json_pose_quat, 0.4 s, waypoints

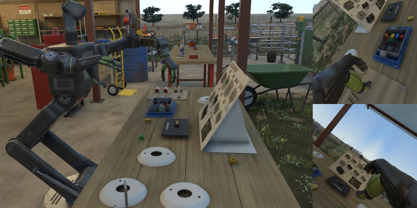R 330 -400 245, 67 19 -71, 69 18 70, 70, tips 15 5 125, 21 89 126, 4 89 125, -12 90 122, -27 91 108. L 501 167 108, -17 4 -98, -80 57 16, 38, tips 15 -20 124, 23 -74 125, 6 -74 125, -10 -40 66, -21 -39 59. Base. Camera 636 -1460 460, -12 95 -29, 99 12 -3
{"right": {"position": [0.330, -0.400, 0.245], "rotation": [0.227, 0.563, 0.735, 0.302], "gripper": 0.070, "thumb": [0.015, 0.005, 0.125], "index": [0.021, 0.089, 0.126], "middle": [0.004, 0.089, 0.125], "ring": [-0.012, 0.090, 0.122], "little": [-0.027, 0.091, 0.108]}, "left": {"position": [0.501, 0.167, 0.108], "rotation": [0.067, 0.460, -0.884, -0.057], "gripper": 0.038, "thumb": [0.015, -0.020, 0.124], "index": [0.023, -0.074, 0.125], "middle": [0.006, -0.074, 0.125], "ring": [-0.010, -0.040, 0.066], "little": [-0.021, -0.039, 0.059]}, "base": [0.000, 0.000, 0.000]}

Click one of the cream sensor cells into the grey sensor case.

{"right": {"rotation": [0.226, 0.563, 0.735, 0.302], "gripper": 0.069, "thumb": [0.015, 0.005, 0.124], "little": [-0.028, 0.092, 0.108]}, "left": {"position": [0.486, 0.300, 0.098], "rotation": [0.085, 0.652, -0.748, -0.089], "gripper": 0.041, "thumb": [0.015, -0.019, 0.124], "ring": [-0.011, -0.040, 0.066]}}
